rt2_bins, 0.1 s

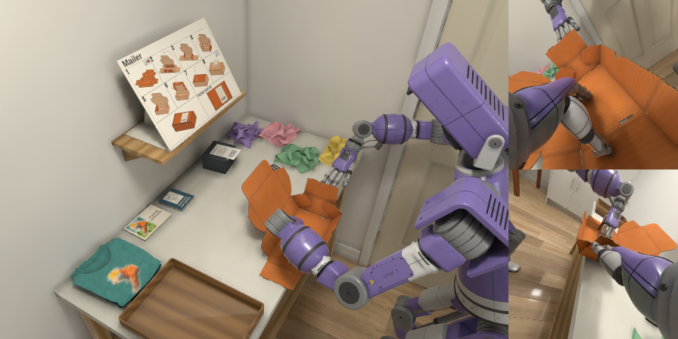R 462 -229 856, 1 0 -100, 21 98 1, 30, tips 56 104 75, 27 144 96, 4 152 104, -17 145 98. L 502 89 795, 1 -3 -100, -5 100 -3, 96, tips 17 11 122, 21 -106 124, 4 -107 125, -12 -107 122. Base. Camera 143 932 1875, 41 -65 -64, -85 -53 1

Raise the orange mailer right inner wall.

0 133 136 131 127 129 138 176 128 128 128 128 128 128 128 128 127 128 128 128 128 128 128 128 128 128 24 128 128 128 128 128 128 128 128 128 128 128 128 128 128 128
